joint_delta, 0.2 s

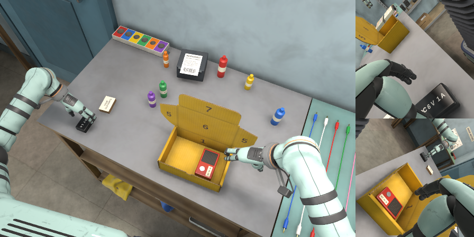R joints 62 63 -36 102 130 -90 -23, 496 -179 195, 17 1 -98, -7 100 0, 81, tips 13 -11 103, 18 89 104, 4 89 105. L joints 29 61 -3 76 135 -116 -42, 461 426 60, 0 -1 -100, -12 99 -1, 73, tips 13 3 104, 18 -82 105, 3 -82 105. Torso joints 234. Base. Camera 169 -136 903, 46 24 -86, 44 -90 -1

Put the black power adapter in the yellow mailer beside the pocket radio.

R500500500499500500500500t500500500i500499500m500500500 L515490488467506475469491t500493500i500507500m500507500 B500500500
